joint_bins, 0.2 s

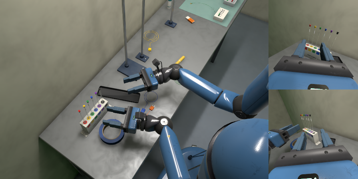R joints -1 -4 94 89 -57 91, 529 -23 137, 53 85 -2, 85 -53 0, 50. L joints -39 -11 101 -90 -67 -90, 499 139 137, 89 47 -1, 47 -89 0, 50. Torso joints 656. Base. Camera 161 377 946, 35 -42 -84, -77 -63 -1

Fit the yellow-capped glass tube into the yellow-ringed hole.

done
